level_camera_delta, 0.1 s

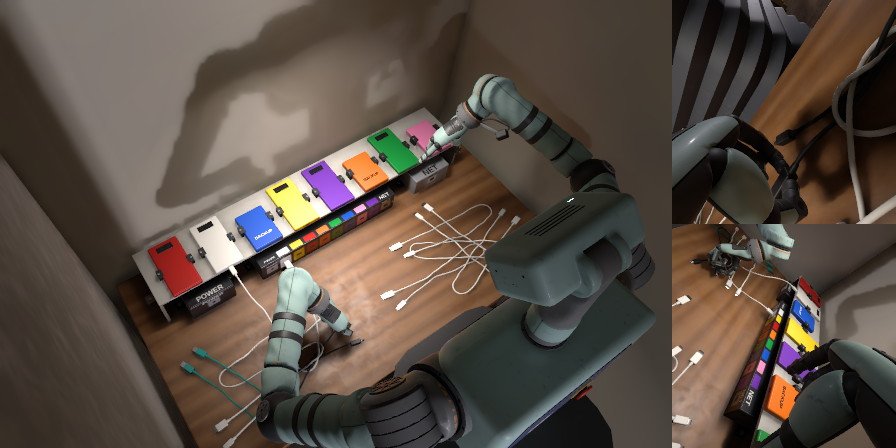R 276 1027 863, -3 100 8, -94 0 -34, 61, tips 13 -11 103, 13 89 104, 5 37 62. L 42 1256 516, 18 95 25, -81 0 59, 2, tips 15 -28 90, 15 -48 91, 6 -38 53. Base. Camera 2074, 2 84 54, 100 -2 0

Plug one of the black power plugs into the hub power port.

R500500500500500500499t500500500i501500500m500500500 L511494517500493500498t501492496i501507496m500500500 B500500500
